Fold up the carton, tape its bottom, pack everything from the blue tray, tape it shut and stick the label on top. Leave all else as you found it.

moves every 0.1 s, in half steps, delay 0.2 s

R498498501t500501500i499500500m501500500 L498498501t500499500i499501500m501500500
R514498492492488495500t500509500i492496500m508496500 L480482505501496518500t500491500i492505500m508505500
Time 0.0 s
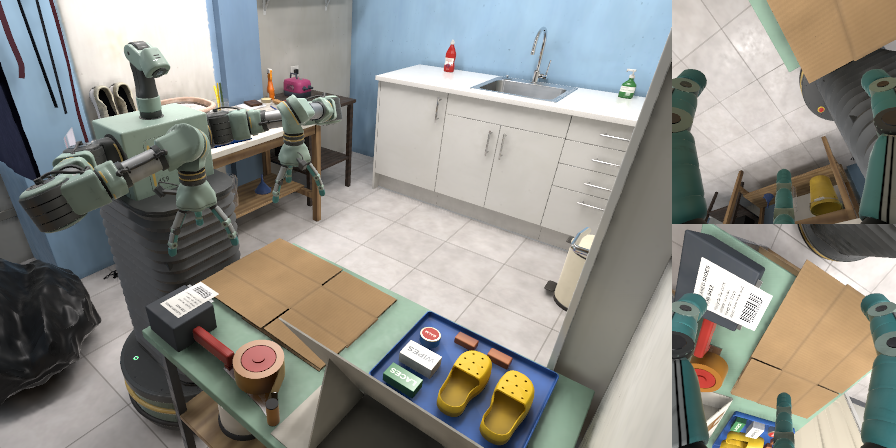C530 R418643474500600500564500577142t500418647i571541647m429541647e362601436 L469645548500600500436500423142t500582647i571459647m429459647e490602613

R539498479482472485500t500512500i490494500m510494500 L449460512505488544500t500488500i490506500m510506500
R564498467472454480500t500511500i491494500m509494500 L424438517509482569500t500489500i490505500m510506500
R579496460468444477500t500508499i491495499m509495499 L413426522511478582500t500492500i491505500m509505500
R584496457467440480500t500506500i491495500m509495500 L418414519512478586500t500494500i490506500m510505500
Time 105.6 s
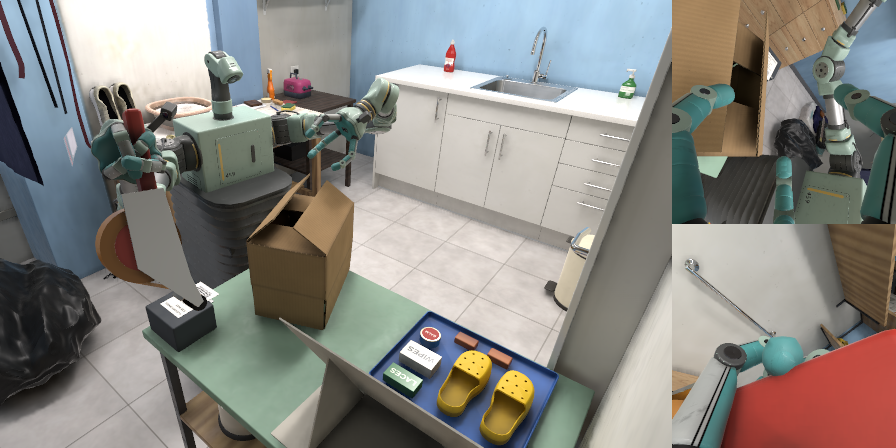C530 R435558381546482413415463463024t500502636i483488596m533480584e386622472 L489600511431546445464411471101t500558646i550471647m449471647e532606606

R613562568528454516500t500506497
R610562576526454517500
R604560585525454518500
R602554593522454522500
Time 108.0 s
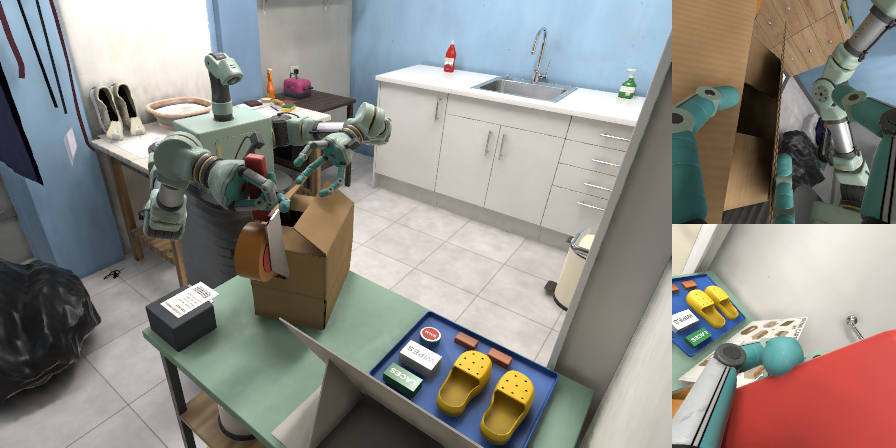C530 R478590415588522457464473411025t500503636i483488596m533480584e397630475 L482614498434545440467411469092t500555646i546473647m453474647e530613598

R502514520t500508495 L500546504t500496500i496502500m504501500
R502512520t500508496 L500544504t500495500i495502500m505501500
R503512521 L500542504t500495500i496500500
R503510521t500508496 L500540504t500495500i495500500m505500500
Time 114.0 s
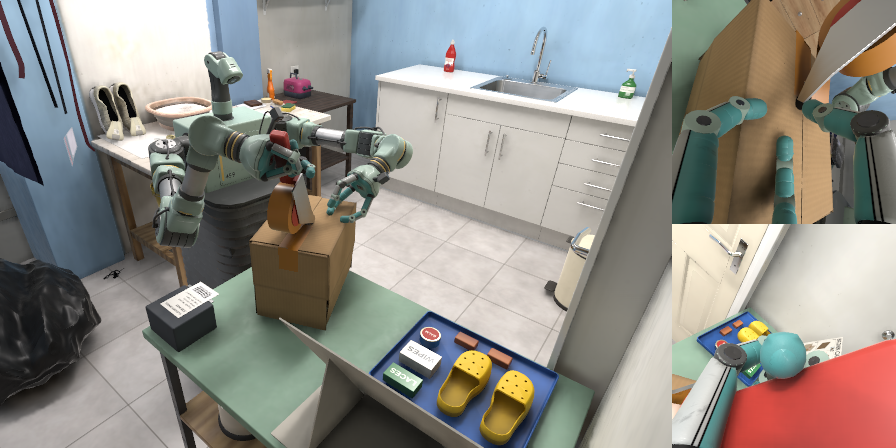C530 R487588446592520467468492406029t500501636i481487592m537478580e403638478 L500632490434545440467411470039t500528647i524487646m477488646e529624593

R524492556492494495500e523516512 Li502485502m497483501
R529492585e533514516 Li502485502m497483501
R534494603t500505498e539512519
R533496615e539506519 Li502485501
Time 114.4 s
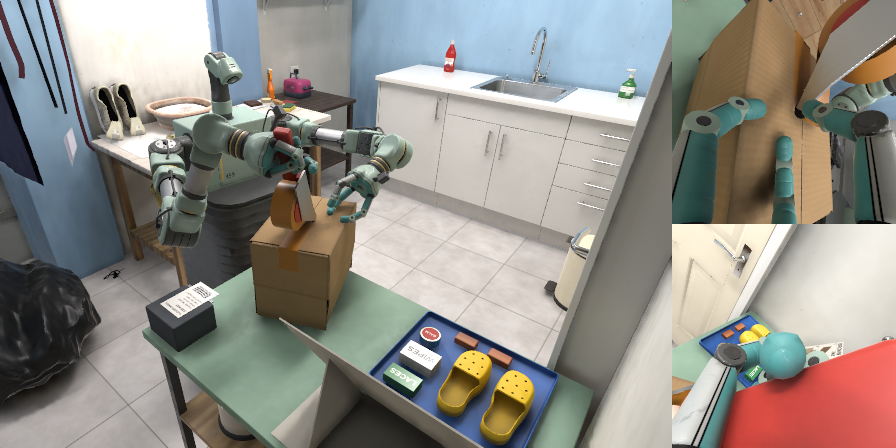C530 R490587451593518468470491405030t500503635i481487592m537478580e404638478 L500631490434545439467410470039t500528647i524487647m477487646e529624593

R532496616e543502521 Li502484501m496483501
R531496614
R529494608
R526488599495500503500 Lm495483501
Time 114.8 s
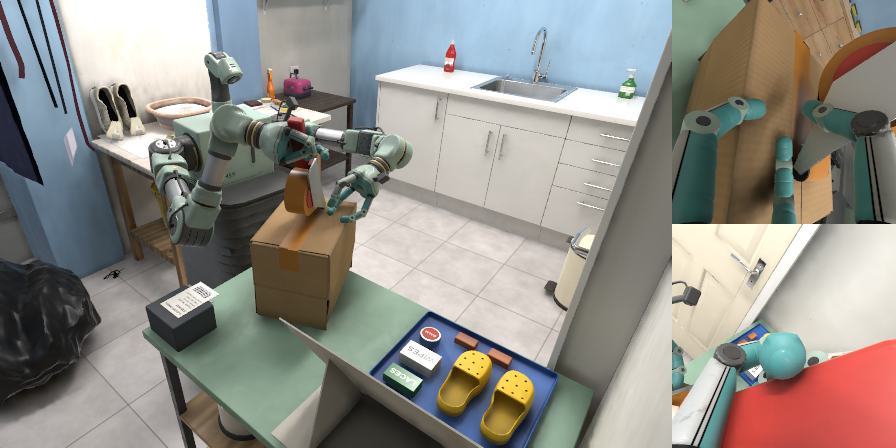C530 R495587470593517469470490405030t500502636i481487591m537478579e410639481 L500631490434544439467410470039t500528647i525486647m477487646e529624593

R524482588490500503500
R522474580482500506500 Lm495482502
R520470581475498508500t500507496
R523470589466498513500t500507496
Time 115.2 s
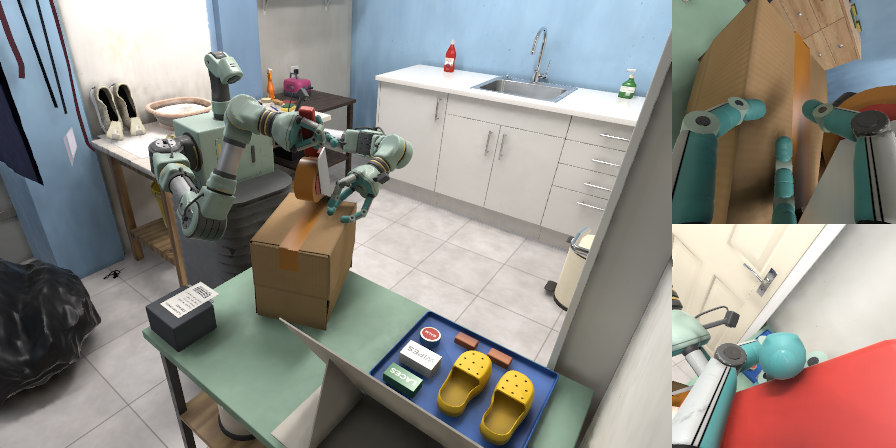C530 R499585486593517468470486406029t500501637i481487591m537478579e417637485 L500631490434544439467410471039t500528647i524486646m477486646e529624593

R526470603454500516500
R534474628438500521500 Lm494482502
R542480652423500523500
R546498668413498526500
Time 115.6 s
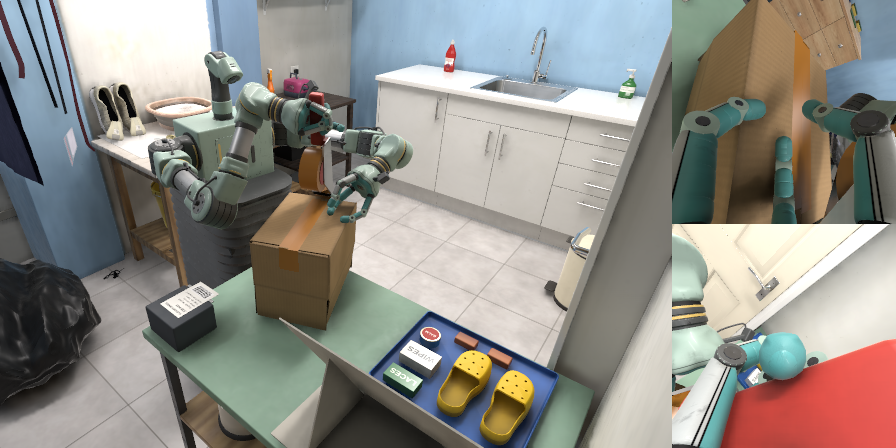C530 R503581501592515465472464411029t500501636i481487591m537478579e423629488 L500631490434544439467410471039t500528647i524486646m477486646e529624593

R541510655418498526500
R526512606443500518500
R512506551 Li501484502m493482502
Rt500506496 L498522501
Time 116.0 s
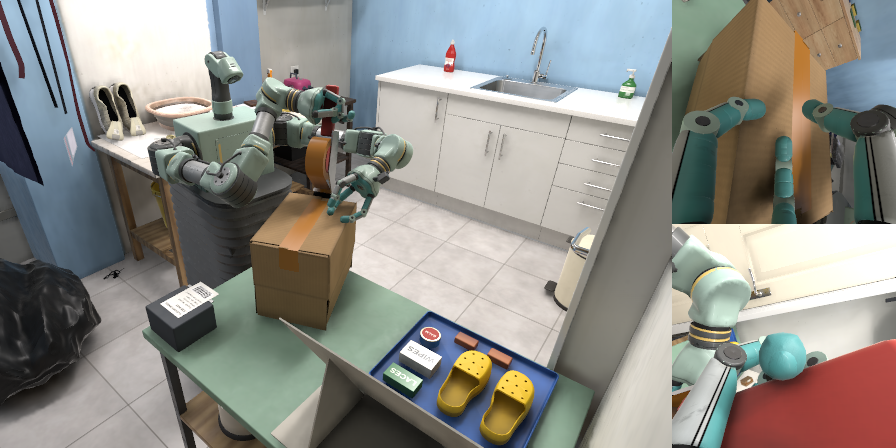C530 R510581527591509459479425438030t500502636i480487591m537478579e435619499 L500631490434544439467410471039t500528647i525486646m477486646e529624593

Rt500505498i529532432
R497498499499498503500
hold
Lm493481502
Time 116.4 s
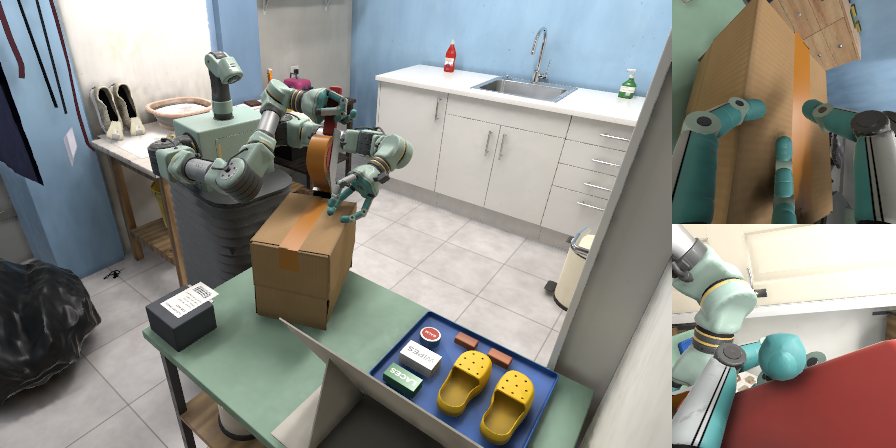C530 R511581531591507458480420443030t500503636i480487591m537478578e438617502 L500631490434544439467410471039t500528647i524486647m477486646e529624593

R497496499498500504500
Li501484501m492481502
R500496500495498503500
R502492503486492504500
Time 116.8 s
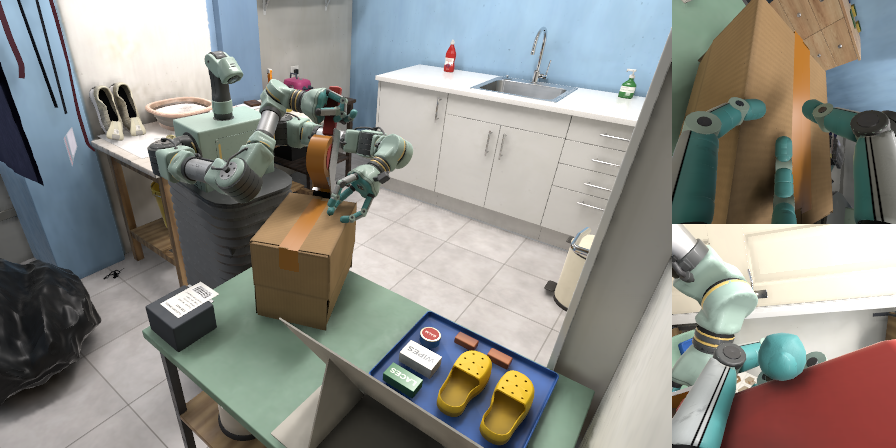C530 R511581531591507459481420443030t500503636i480487591m538478578e437617502 L500631490434544439467410471039t500528647i524486647m477486647e529624593

R503490505480486505500t500507496
R502490503480488505500t500507496
R499494498 Li501484500
Lm491481502
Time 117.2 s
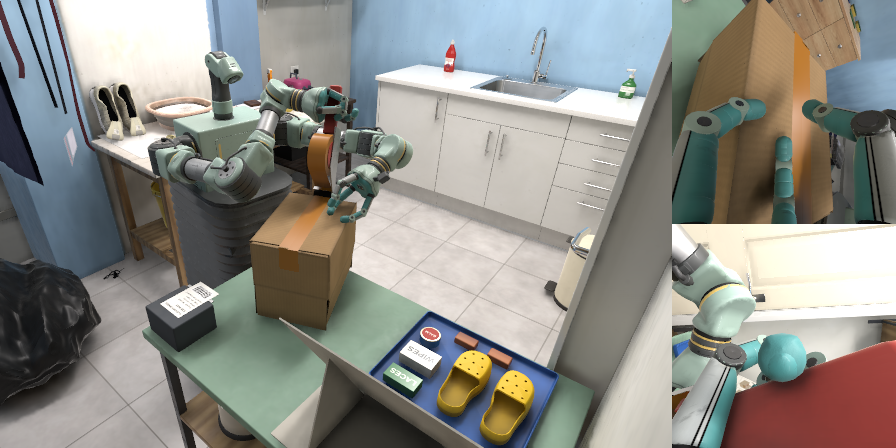C530 R512580532592506462483417446029t500500637i480487590m538478578e437616501 L500631490434544439467410471039t500528647i524486647m477486647e529624593

hold
Rt500507496
R495500496 Li501485501
R507520531476494510500
